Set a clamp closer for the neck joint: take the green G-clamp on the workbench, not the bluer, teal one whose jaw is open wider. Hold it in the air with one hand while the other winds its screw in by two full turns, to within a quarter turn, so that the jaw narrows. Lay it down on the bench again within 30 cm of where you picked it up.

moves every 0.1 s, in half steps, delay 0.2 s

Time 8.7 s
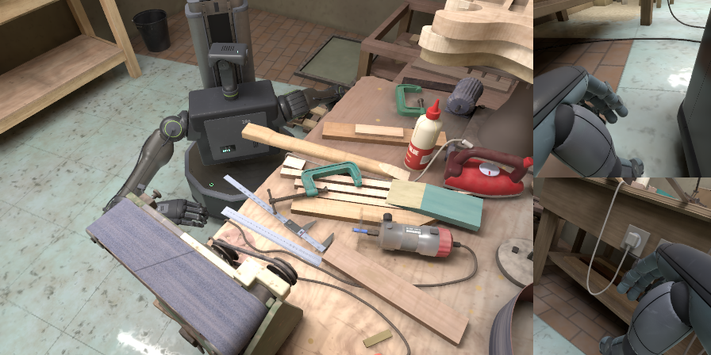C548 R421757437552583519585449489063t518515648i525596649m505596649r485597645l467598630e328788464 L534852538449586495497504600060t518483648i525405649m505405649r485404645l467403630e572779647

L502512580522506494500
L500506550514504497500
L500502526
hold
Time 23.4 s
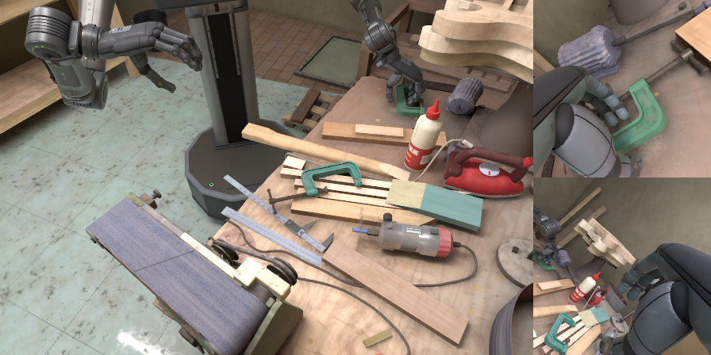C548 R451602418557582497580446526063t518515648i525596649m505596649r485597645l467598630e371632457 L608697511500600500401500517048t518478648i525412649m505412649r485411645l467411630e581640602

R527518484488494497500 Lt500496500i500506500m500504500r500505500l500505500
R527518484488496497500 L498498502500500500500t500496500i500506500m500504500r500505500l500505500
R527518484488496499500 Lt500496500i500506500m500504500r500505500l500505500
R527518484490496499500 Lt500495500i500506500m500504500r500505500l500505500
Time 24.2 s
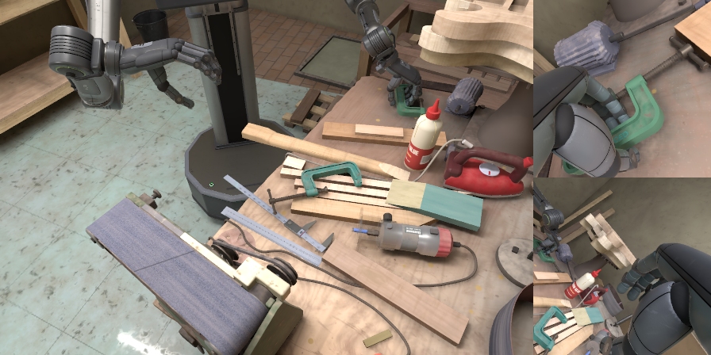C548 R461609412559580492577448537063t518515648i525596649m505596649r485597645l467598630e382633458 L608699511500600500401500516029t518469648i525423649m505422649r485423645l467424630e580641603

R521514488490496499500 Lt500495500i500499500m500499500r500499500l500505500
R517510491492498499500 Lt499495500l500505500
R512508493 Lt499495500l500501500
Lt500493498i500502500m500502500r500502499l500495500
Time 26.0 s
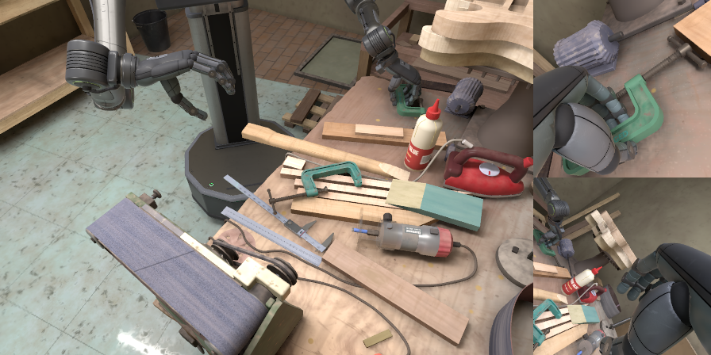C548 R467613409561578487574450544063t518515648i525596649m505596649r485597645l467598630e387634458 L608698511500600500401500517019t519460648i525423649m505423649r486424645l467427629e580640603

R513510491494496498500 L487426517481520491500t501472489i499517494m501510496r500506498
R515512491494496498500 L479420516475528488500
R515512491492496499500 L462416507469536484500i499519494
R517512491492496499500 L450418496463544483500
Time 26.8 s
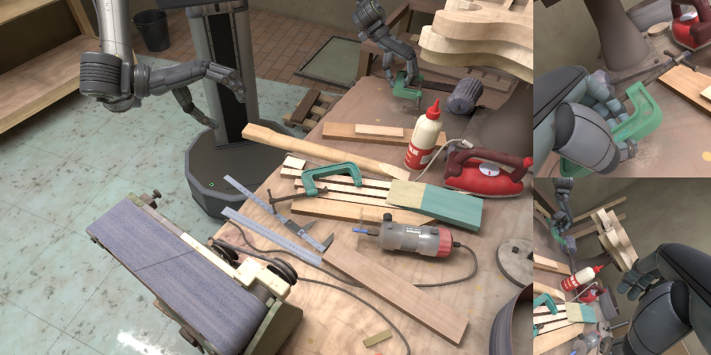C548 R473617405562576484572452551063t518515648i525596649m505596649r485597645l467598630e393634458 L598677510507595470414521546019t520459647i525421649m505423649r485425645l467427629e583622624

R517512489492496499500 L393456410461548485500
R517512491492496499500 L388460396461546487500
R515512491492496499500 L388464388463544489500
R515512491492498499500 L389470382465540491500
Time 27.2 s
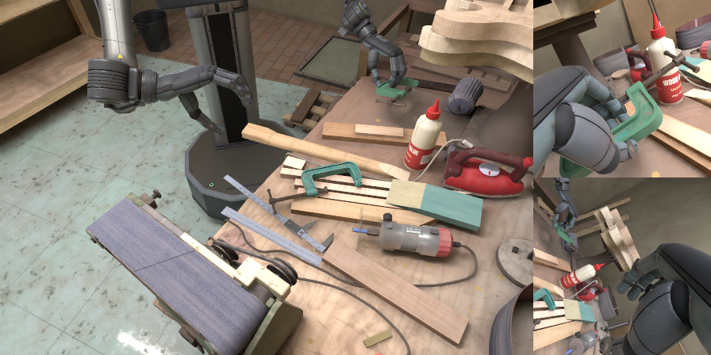C548 R476619403563575482570454554063t518515648i525596649m505596649r485597645l467598630e396633458 L582670495503586450431538561019t519460648i525422649m505424649r485425645l467427629e569634625

R517512491492498497500 L393472376469536492500
R517510491492496497500 L394476373471534494500
R517512491 L398476369474532496500
R517510491494496498500 L400478367474530496500t499471489
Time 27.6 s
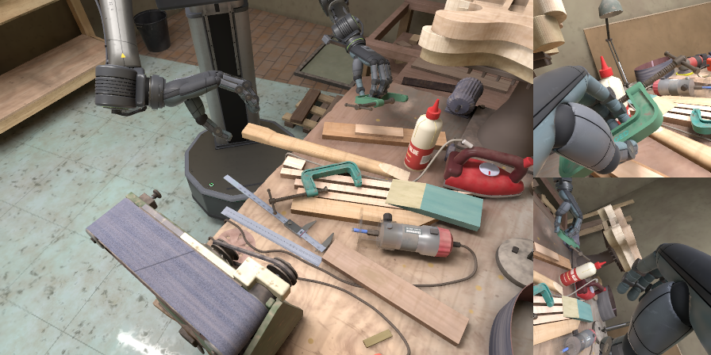C548 R479621401565574480569455557063t518515648i525596649m505596649r485597645l467598630e399633458 L564667475495577436446552567019t519460648i525422649m505424649r485426645l467427629e553652612

R517512491492496499500 L402478363476528496500
R517510491492496499500 L406480363476528498500
R517510491492496499500 L408478360478526498500
R517510491492498499500 L411478358478524500500
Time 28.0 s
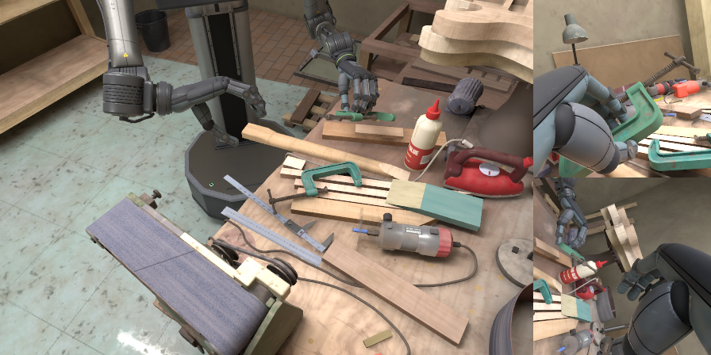C548 R483624399566572479567457561063t518515648i525596649m505596649r485597645l467598630e401632457 L548664453486569429458561567019t519461648i525423649m505424649r485426644l467427629e539664591

R517512491492498499500 L415478354480524499500
R515512491492498499500 L421478353480522501500
R513510491494496498500 L432476361482520501500
R514508493494496498500 L443476374482516501500
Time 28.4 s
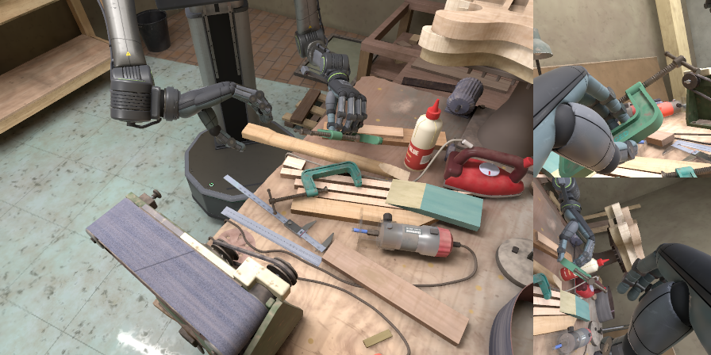C548 R486626396566571477566459563063t518515648i525596649m505596649r485597645l467598630e404631457 L535662429477562425467568566019t519461648i525423649m505424649r485426644l467427629e530670569

R510506495 L456478395486512501500
R508502499496498498500 L468480418488510501500
R504500502 L478482449
L488486475t498471489r500503499
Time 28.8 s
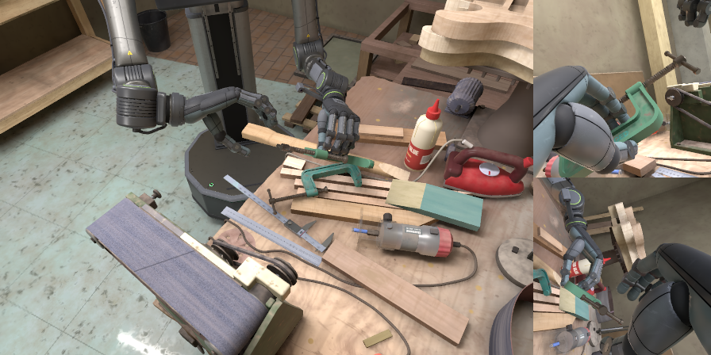C548 R488627395567570476564461566063t518515648i525596649m505596649r485597645l467598630e405630457 L527660411471556422472573563019t519461648i525423649m505424649r485426644l467427629e528669551

hold
hold
hold
hold
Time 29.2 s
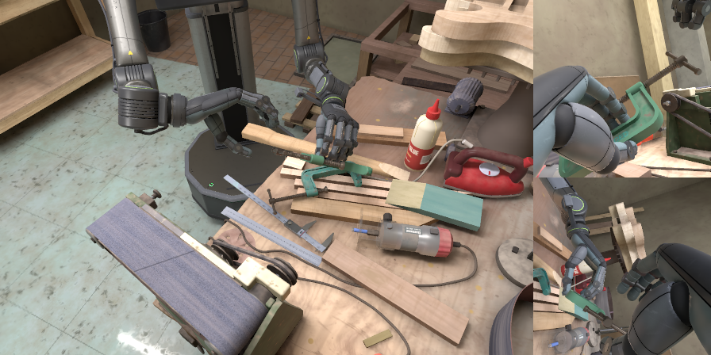C548 R488628395568570476564461566063t518515648i525596649m505596649r485597645l467598630e406630457 L526659408469555422473573562019t518461648i525423649m505424649r485425645l467427629e528669547

L498494502496500500500
R498500500500500498500t500501500i500498500m500498500r500498500l500498500
R504518494505498490500t500504500i500495500m500495500r500495500l500495500 L498494502
R509536487509498479500i500495500m500495500r500495500l500495500
R523542490509498481500t500504500i500495500m500495500r500495500l500495500
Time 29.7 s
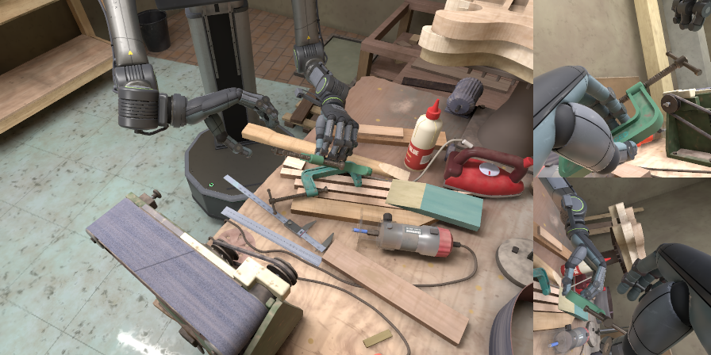C548 R489628395569569476563460566059t518517648i525594649m505593649r485594645l467596630e405630457 L526659407469554422472574561019t518461648i525423649m505424649r485425645l467427629e528669547

R536534495505500488500t500504500i500495500m500495500r500495500l500495500
R544528501t500504500i500495500m500495500r500495500l500495500
R544528499t500504500i500495500m500495500r500495500l500495500
R534524498t500505500i500495500m500495500r500495500l500495500
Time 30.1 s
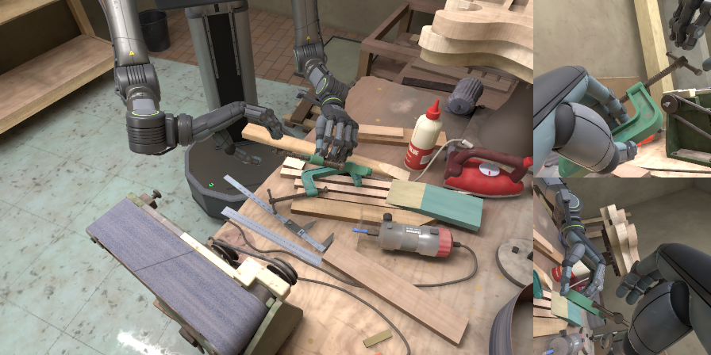C548 R494634393575563480559452565047t518522648i525587649m505587649r485588645l467589630e408630457 L526659407469554422472574561019t518461648i525423649m505424649r485425645l467427629e528669547

R524518496t500505500i500495500m500495500r500495500l500495500
R512510497t500505500i500495500m500495500r500495500l500495500
Rt499505500i500495500m500495500r500495500l500495500
R502500502t499505500i500495500m500495500r500495500l500495500
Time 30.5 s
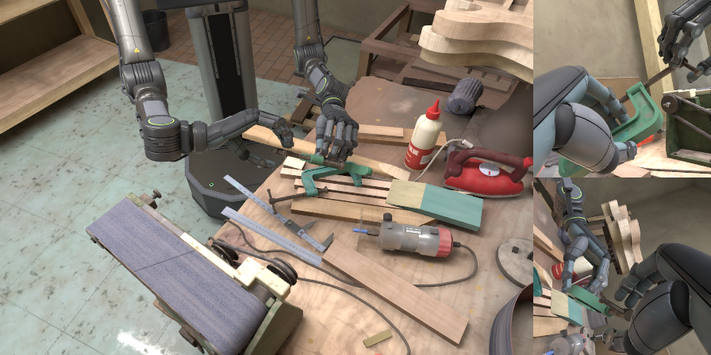C548 R499638392574564479559452565036t518527648i525581649m505580649r485581645l467583630e411629457 L526659407469554421472574561019t518461648i525423649m505424649r485425645l467427629e528669547

Rt500505500i500495500m500495500r500495500l500495500
R498498504t500506500i500495500m500495500r500495500l501495500
R498496504502502500500t500506500i500495500m500495500r500495500l501495500
R498496504516508501500t500506500i500494500m500495500r500495500l500495500
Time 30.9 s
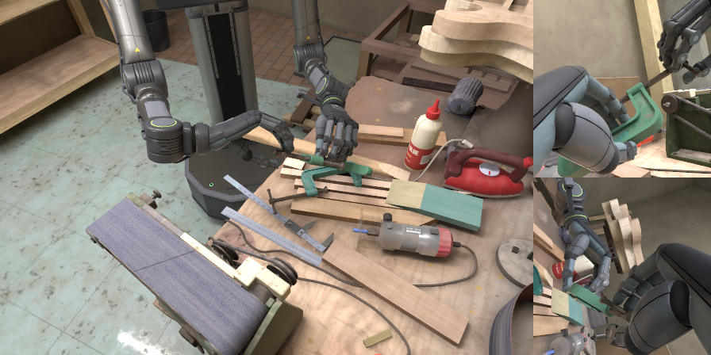C548 R500639392574564479559452565023t518533648i525574649m505574649r485575645l467577630e412628457 L526659407469554422472574561020t517461648i525423649m505424649r485425645l467427629e528669547

R498494504534516502500t500506500i500494500m500494500r500495500l500495500
R500490504560526504500t500506500i500494500m500494500r500495500l500495500
R502488506583536504500t500506500i500494500m500500499r500495500l500495500
R502486504595542505500t500501499i500494500m500501499r500495500l500495500 Lt501471489r501503499
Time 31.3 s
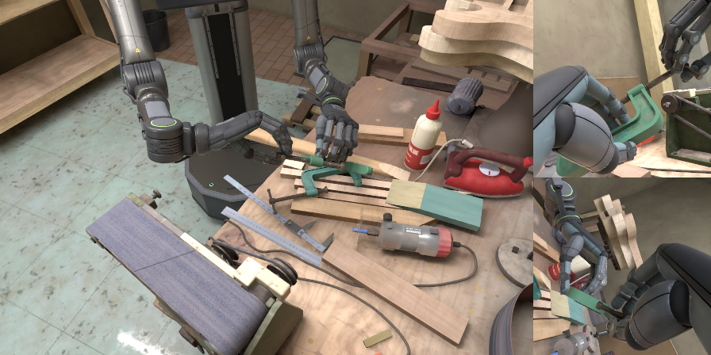C548 R500638392572567485564443552011t518540649i525567650m505569650r485569645l467570630e412629458 L526659407469554422472574562020t517461648i525423649m505424649r485425645l467427629e528669547

R504486504599544505500t501509497i500496498m500495498r500493500l500494500
R504486502599546505500t502519493i499492496m500490497
R504488500597544505500t503530488i499488494m501488496
R502490498593544505500t502529488i499489495m501487495
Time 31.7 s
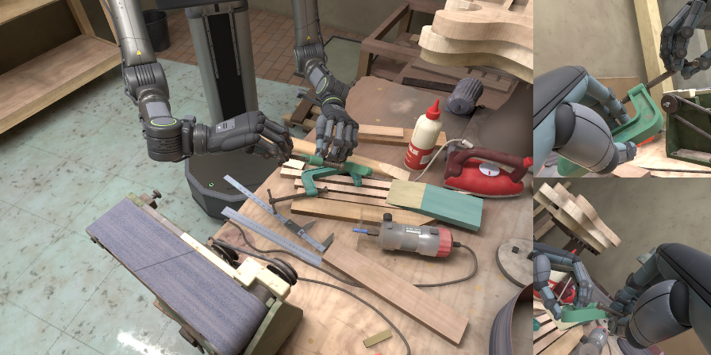C548 R500637393569572506572431500003t519544647i525560648m504570650r485561645l467563630e411633461 L526659407469554422473574562020t517462648i525424649m505424649r485425645l467427629e528669547

R502490496593542505500t501526489m501486494
R502492496593542505500i499489495m501484493 L498492502
R502492494593542505500t500524489
R502494494591542507500 Lt502470489i499517494
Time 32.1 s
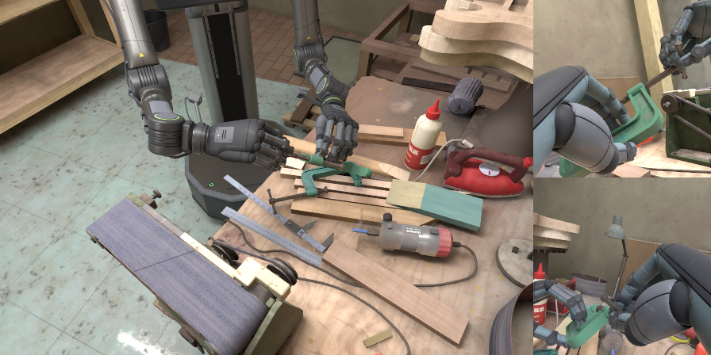C548 R501635393571565526567447449000t520548647i524559647m504570650r485560645l467563630e411636464 L526659407469554422472574561020t517462648i525424649m505425649r485425645l467427629e528669547

R500496494591540507500
R500496494593540507500
R500498494593540505500t499523490i500488494
R499498492593542505500 Lt503469488m500507497r500502500
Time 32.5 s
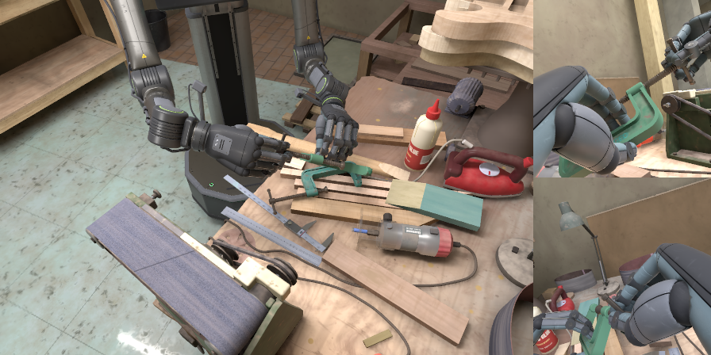C548 R502634392577550539552485416000t520548646i524559647m504570650r485560645l467563630e412638466 L526659407469554421472574561020t517462648i525424649m505425649r485426644l467427629e528669547

R497500492595542507500
R497500492597542507500
R497500492599542507500t498523490
R496502494601544507500
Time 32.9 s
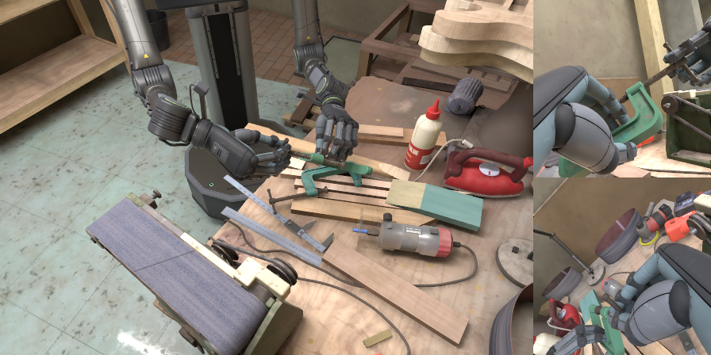C548 R502634391586531541531533411000t520548647i524559647m504570650r485560645l467563630e414638467 L526658407469553421472574561019t517462648i525424649m505425648r485426645l467427629e528669547

R496502494595542505500
R496500496566530503500
R496498498536516501500t497522490
hold
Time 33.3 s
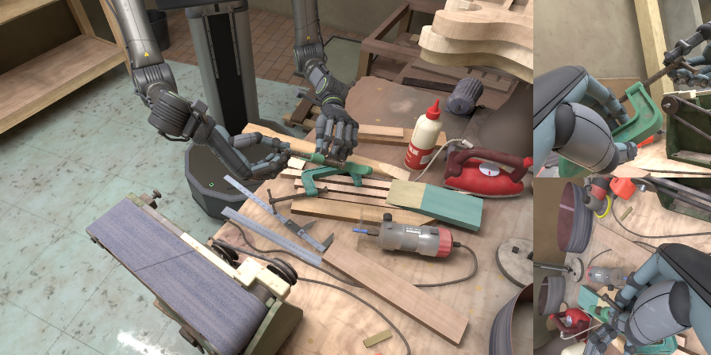C548 R502634389594514531510575435000t520548647i524559647m504570650r485560645l467563630e415636465 L526658407469553421472574561019t518462648i525424649m505425648r485426645l467427629e528669547

hold
hold
Rt497521491m501487494
R496494502t498510497i500494498m501492497
R494494500t501500500i500500501m501500500
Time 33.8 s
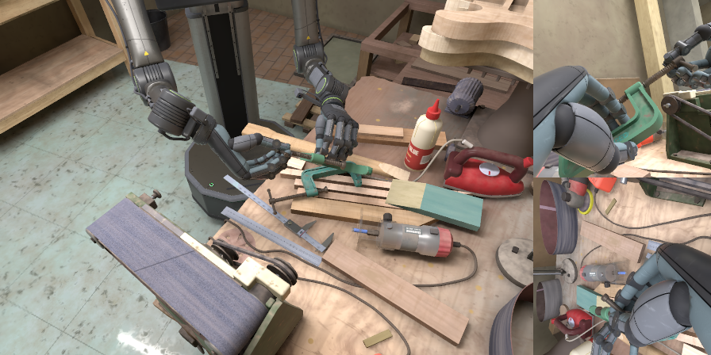C548 R502634389595513530508579439000t519548646i524559647m504570650r485560645l467563630e415635464 L526658407469553421472574561019t518462648i525424649m505425648r485426645l467427629e528669547

R492494501t500499500i500501500m500501500r500501500l500501500
R490496499m500501500
R488498499i500500499m500501500r500502500l500502500
R488498499t500499500i500500499m500502500r500502500l500502500
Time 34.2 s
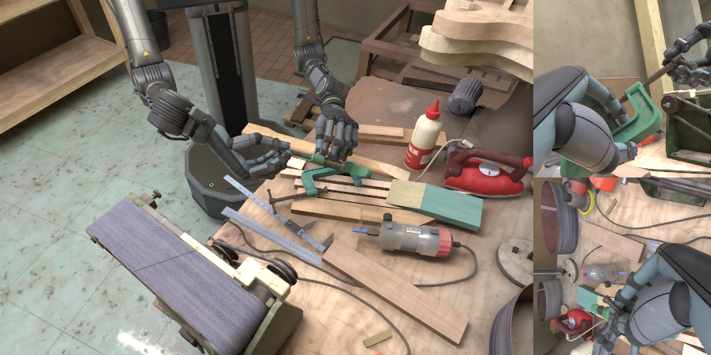C548 R502634388595513530509579439004t519546647i525562648m504572650r485561645l467563630e415635464 L526659407469554421472574561019t518462648i525424649m505425649r485426645l467427629e528669547

R486498499t500495499i500505499m500505499r500506500l500506500 Lr500503499
R482498497t500489500i500513500m500507499r500512500l500508500
R471496494t499486501i500516500m500508499r500518500l499515500
R463492493498498500500t499487502i500518501m501509500r500512500l500513500
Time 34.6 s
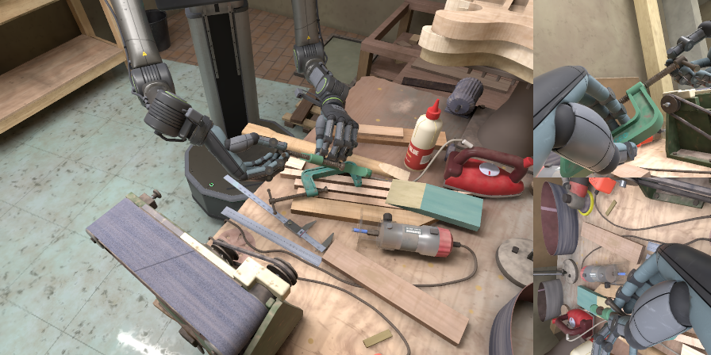C548 R500634388595512530509579439014t519541647i525569648m504576649r485568645l467569630e413635463 L526659407469554422473574561020t517462648i525424649m505425649r485426645l467427629e528669547

R456478495488492499500t499488501i500513501m501509500r500514500l499516500
R454464501472484498500t500489500i500510501m500510500r500512500l500514500
R458458505444472496500t500491500i500506501m500508500r500511500l501512500
R465460511419462494500m500504500r500506500
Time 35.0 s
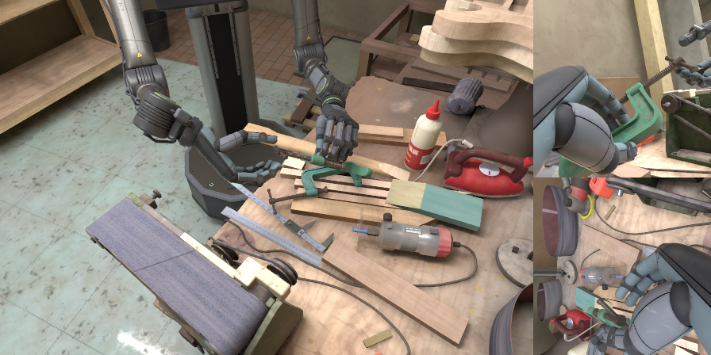C548 R494631387594514532511575435046t518525648i525588649m505588649r485587645l466589630e408635462 L526659407469554422472574561020t518462648i525424649m505425649r485426645l467427629e528669547

R475468512403456493500
R485476513401454493500
R493484513401454491500
R497490512403456491500
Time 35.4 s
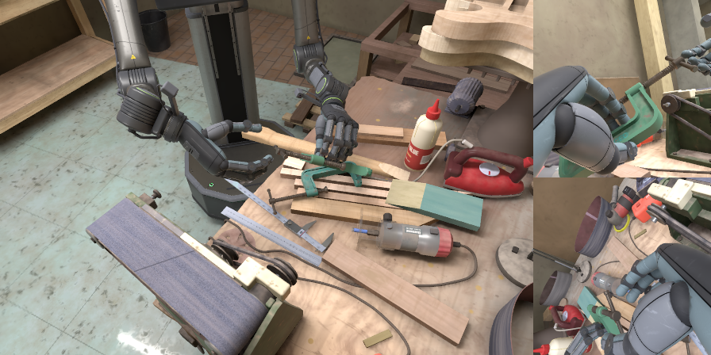C548 R489627389585530542531537412055t518519648i525592650m505592649r485592645l467595630e404636462 L526659407469554422472574561020t518462648i525424649m505425649r485426645l467427629e528669547

R499492514405456491500
R499494516405458493500
R499494516405458493500
R497496516405458491500
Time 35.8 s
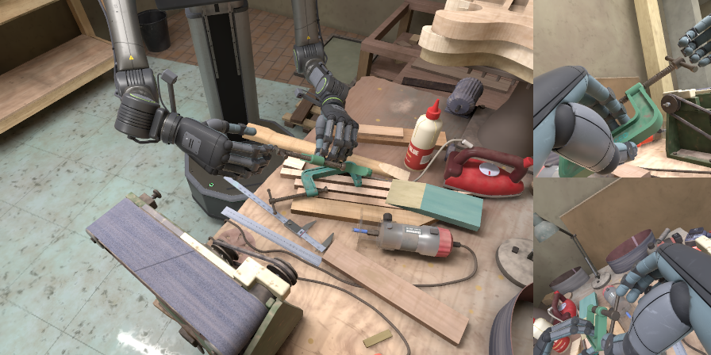C548 R489627390576550541554487417055t518519648i525592650m505592649r485593645l467595630e402636462 L526659407469554422472574561020t518462648i525424649m505425649r485426645l467427629e528669547

R497498516407458491500
R495500514407458493500
R495502514405456493500
R493504515403456493500
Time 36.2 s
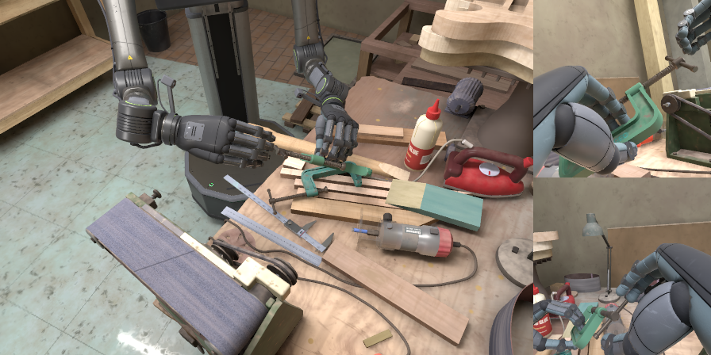C548 R488627392570566527569448449055t518519648i525592650m505592649r485593645l467595630e402636461 L526659407469554421472574561020t518462648i525424649m505425649r485426645l467427629e528669547

R493506513403456491500
R493506511403454491500
R493508509401454491500
R499510508399454493500
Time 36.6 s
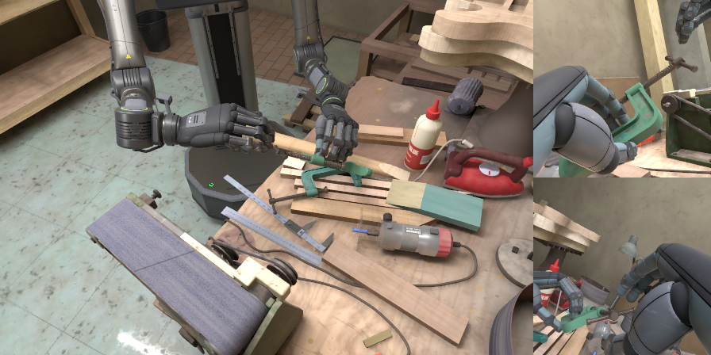C548 R488629393569572506573431501055t518519648i525592650m505592649r485593645l467595630e402633459 L526659407469554421472574561020t518462648i525424649m505425649r485426645l467427629e528669547

R505514508397454493500
R511514507405456493500
R508510505433468495500
R502504504464482497500
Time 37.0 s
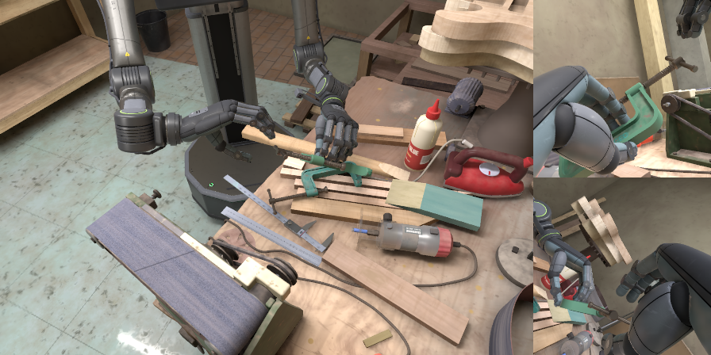C548 R488631393573567484563445555055t518519648i525592650m505592649r485593645l467595630e404630456 L526659407469554421472574561020t518462648i525424649m505425649r485426645l467427629e528669547

hold
hold
hold
R502500504504502502500t500503500i500499500m500499500r500499500l500501500 Lt503469488m500506498
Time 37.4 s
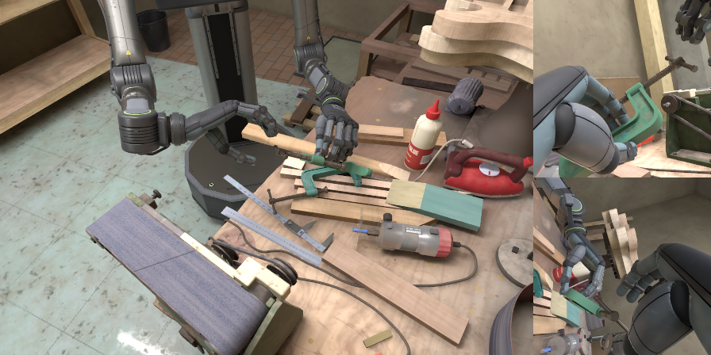C548 R489632392575563479557454568055t518519648i525592650m505592649r485593645l467595630e404629456 L526659407469554421472574561020t518462648i525424649m505425649r485426645l467427629e528669547

R525506506524512504500t500506500i500495500m500496500r500496500l500497500
R549514506545522507500t500507500i500494500m500495500r500495500l500496500
R559524506542522505500t500505500i500494500m500494500r500495500
R552528502t500505500i500494500m500494500r500495500l500496500
R536528499t500504500i500494500m500494500r500494500l500496500
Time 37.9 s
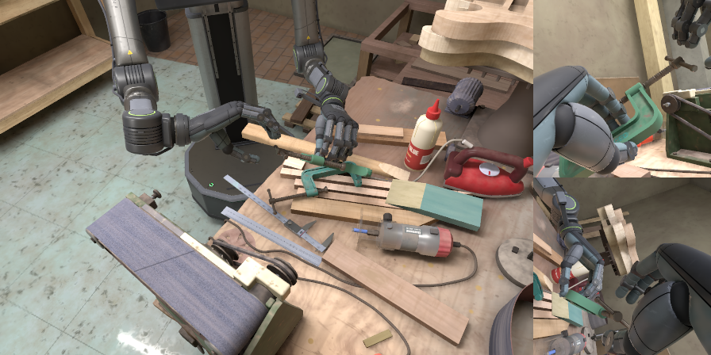C548 R493634393572567484563446557044t518525648i525586650m505588649r485588645l467592630e408630457 L526659407469554421472574561020t518462648i525424649m505425649r485426645l467427629e528669547

R524520498t500504500i500494500m500494500r500495500l500496500
R512512499t500505500i500494500m500494500r500494500l500496500
R506504502500500500500t500505500i500494500m500494500r500494500l500496500
Rt500505500i500493500m500494500r500494500l500495500
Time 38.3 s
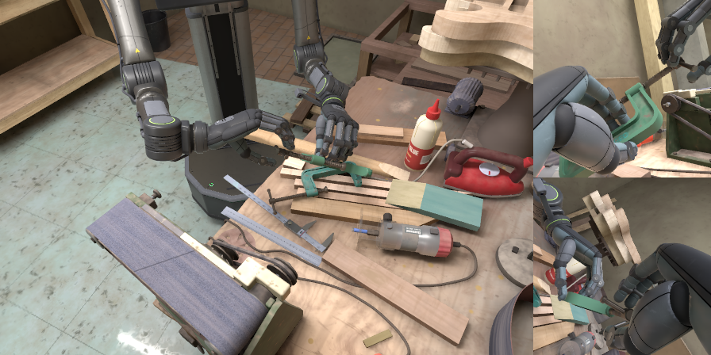C548 R500638392571569486565443550031t518530648i525579650m505580649r485582645l467587630e412629457 L526659407469554422472574561020t518462648i525424649m505425649r485426645l467427629e528669547

Rt500505500i500493500m500499500r500494500l500495500
Rt500505500i500493500r500494500l500495500
R498498502502502500500t500505500i500493500r500494500l500495500
R498496504514506501500t499505500i500493500r500494500l500495500
